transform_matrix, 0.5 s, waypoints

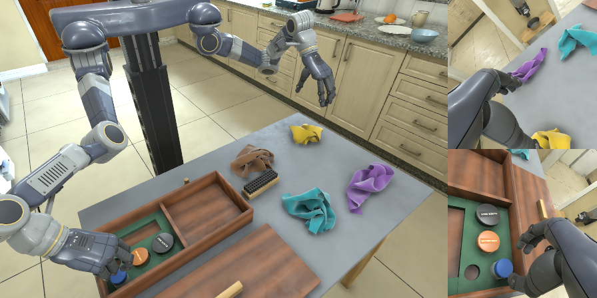R 615 -352 106, 0 0 -100, 47 88 0, 39, tips 15 20 124, 23 74 125, 6 74 125, -10 40 66, -21 39 60. L 474 389 229, 0 0 -100, -100 0 0, 96, tips 15 12 123, 21 -106 124, 4 -106 125, -13 -107 122, -28 -104 102. Base. Camera 975 -264 654, -65 39 -65, 53 85 -3
right matrix: -0.882 0.472 0.001 0.615 0.472 0.882 -0.001 -0.352 -0.001 -0.001 -1.000 0.106; gripper: 0.039; thumb: 0.015 0.020 0.124; index: 0.023 0.074 0.125; middle: 0.006 0.074 0.125; ring: -0.010 0.040 0.066; little: -0.021 0.039 0.060
left matrix: 0.002 -1.000 -0.001 0.474 -1.000 -0.002 -0.001 0.389 0.001 0.001 -1.000 0.229; gripper: 0.096; thumb: 0.015 0.012 0.123; index: 0.021 -0.106 0.124; middle: 0.004 -0.106 0.125; ring: -0.013 -0.107 0.122; little: -0.028 -0.104 0.102
base: 0.000 0.000 0.000

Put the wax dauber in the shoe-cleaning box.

right matrix: -0.948 0.317 -0.003 0.498 0.317 0.948 0.000 -0.191 0.003 -0.001 -1.000 0.115; ring: -0.010 0.040 0.065
left matrix: 0.002 -1.000 0.000 0.474 -1.000 -0.002 -0.001 0.389 0.001 0.000 -1.000 0.229
